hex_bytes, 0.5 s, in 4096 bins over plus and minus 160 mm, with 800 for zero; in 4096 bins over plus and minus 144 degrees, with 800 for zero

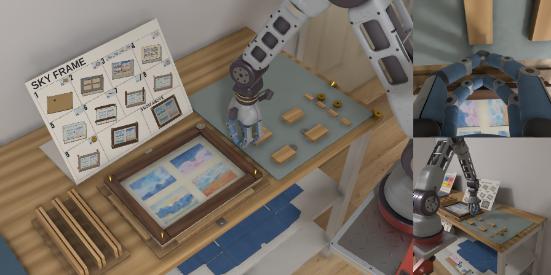R 106 1069 1039, 0 100 0, 61 0 -79, 8, tips 19 -9 147, 18 15 147, -18 7 146, -18 -5 146. Base. Camera 1919, 0 72 70, 100 0 0

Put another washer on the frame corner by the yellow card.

2CD98E6BF800800800FFF800800800800800800800800800800800800800800800
